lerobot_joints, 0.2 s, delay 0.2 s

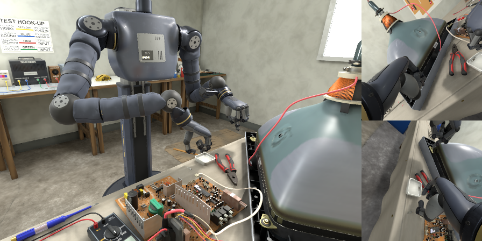R joints 41 27 -68 106 44 -60 -11, 451 10 746, 17 -7 -98, 25 97 -3, 7, tips 17 32 106, 18 63 108, 6 44 74, -10 40 66, -22 39 60. L joints -17 18 -5 135 3 -61 15, 435 225 802, 32 0 -95, -95 5 -32, 0, tips 21 -44 80, 18 -47 124, 6 -44 75, -10 -40 66, -22 -39 60. Torso joints 645. Base. Camera 955 -409 1108, -78 53 -34, 55 83 2
{"right_j1.pos": 41.1, "right_j2.pos": 27.4, "right_j3.pos": -68.0, "right_j4.pos": 105.8, "right_j5.pos": 44.4, "right_j6.pos": -59.9, "right_j7.pos": -11.2, "right_grip.pos": 7, "right_thumb_x.pos": 17.2, "right_thumb_y.pos": 31.7, "right_thumb_z.pos": 106.0, "right_index_x.pos": 17.7, "right_index_y.pos": 63.1, "right_index_z.pos": 107.7, "right_middle_x.pos": 6.2, "right_middle_y.pos": 43.7, "right_middle_z.pos": 74.2, "right_ring_x.pos": -9.9, "right_ring_y.pos": 40.1, "right_ring_z.pos": 65.7, "right_little_x.pos": -21.7, "right_little_y.pos": 38.7, "right_little_z.pos": 59.7, "left_j1.pos": -16.8, "left_j2.pos": 18.3, "left_j3.pos": -4.8, "left_j4.pos": 135.3, "left_j5.pos": 2.6, "left_j6.pos": -61.4, "left_j7.pos": 15.3, "left_grip.pos": 0, "left_thumb_x.pos": 20.6, "left_thumb_y.pos": -44.1, "left_thumb_z.pos": 80.2, "left_index_x.pos": 17.6, "left_index_y.pos": -47.4, "left_index_z.pos": 124.4, "left_middle_x.pos": 5.9, "left_middle_y.pos": -43.7, "left_middle_z.pos": 74.7, "left_ring_x.pos": -10.0, "left_ring_y.pos": -40.4, "left_ring_z.pos": 66.0, "left_little_x.pos": -22.4, "left_little_y.pos": -38.8, "left_little_z.pos": 59.9, "t1.pos": 644.7, "forward.pos": 0.0, "left.pos": 0.0, "turn_left.pos": 0.0}

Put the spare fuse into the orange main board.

{"right_j1.pos": 45.9, "right_j2.pos": 31.0, "right_j3.pos": -69.6, "right_j4.pos": 101.5, "right_j5.pos": 63.7, "right_j6.pos": -58.0, "right_j7.pos": -34.0, "right_grip.pos": 7, "right_thumb_x.pos": 17.2, "right_thumb_y.pos": 31.5, "right_thumb_z.pos": 106.7, "right_index_x.pos": 17.3, "right_index_y.pos": 62.8, "right_index_z.pos": 107.5, "right_middle_x.pos": 6.3, "right_middle_y.pos": 43.7, "right_middle_z.pos": 74.0, "right_ring_x.pos": -9.9, "right_ring_y.pos": 40.0, "right_ring_z.pos": 65.8, "right_little_x.pos": -21.2, "right_little_y.pos": 39.5, "right_little_z.pos": 59.0, "left_j1.pos": -16.8, "left_j2.pos": 18.3, "left_j3.pos": -4.8, "left_j4.pos": 135.3, "left_j5.pos": 2.5, "left_j6.pos": -61.5, "left_j7.pos": 15.3, "left_grip.pos": 0, "left_thumb_x.pos": 20.5, "left_thumb_y.pos": -44.2, "left_thumb_z.pos": 80.0, "left_index_x.pos": 17.2, "left_index_y.pos": -47.0, "left_index_z.pos": 124.0, "left_middle_x.pos": 5.7, "left_middle_y.pos": -43.1, "left_middle_z.pos": 74.5, "left_ring_x.pos": -10.0, "left_ring_y.pos": -40.4, "left_ring_z.pos": 65.9, "left_little_x.pos": -22.3, "left_little_y.pos": -38.3, "left_little_z.pos": 59.9, "t1.pos": 644.7, "forward.pos": 0.0, "left.pos": 0.0, "turn_left.pos": 0.0}
